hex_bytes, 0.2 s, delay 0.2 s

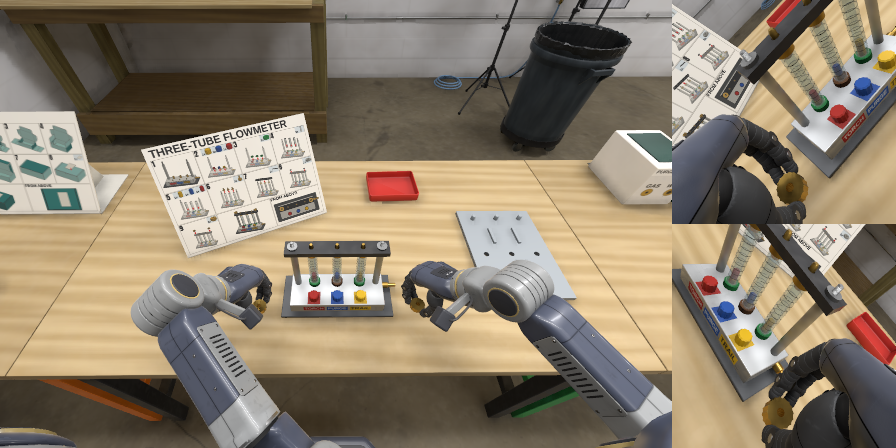R 168 582 291, -6 100 -3, -51 0 86, 22, tips 15 25 125, 24 61 125, 6 63 125, -10 42 56, -22 41 51. L -162 582 289, 7 100 -2, -32 0 -95, 22, tips 15 -25 124, 24 -63 125, 7 -61 125, -10 -42 56, -22 -42 51. Base. Head 0 49. Camera 698, 0 75 66, 100 0 0

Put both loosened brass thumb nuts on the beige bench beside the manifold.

80B77E9987FE7FF7F1ED88008008008008008008008008008008008008008008007F388F98D7D980C8E9EC3800800800800800800800800800800800800800800800800800800800800
